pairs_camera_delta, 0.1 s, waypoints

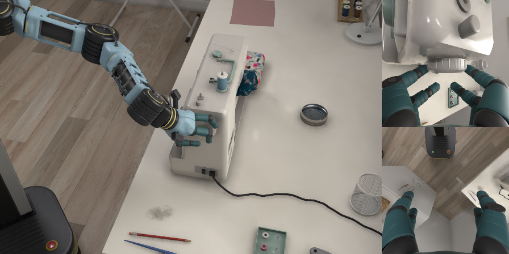R -484 -82 884, 2 72 70, 86 -37 36, 112, tips 19 -66 131, 19 66 131, -19 66 131, -19 -66 131. L 32 24 1186, 62 31 72, 79 -28 -55, 60, tips 19 40 128, 19 -36 127, -19 -18 124, -19 18 126. Camera 1073, -2 -72 -70

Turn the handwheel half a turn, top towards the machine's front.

R: position x=-1 y=-1 z=+1 rotation rx=-0.1 ry=+0.1 rz=-0.1 | L: position x=+0 y=-1 z=-1 rotation rx=-4.3 ry=+10.6 rz=-11.6 grip=-15 thumb thumb_x=+0 thumb_y=-16 thumb_z=-2 index index_x=+0 index_y=+19 index_z=-5 middle middle_x=+0 middle_y=+1 middle_z=-1 ring ring_x=+0 ring_y=-1 ring_z=-1
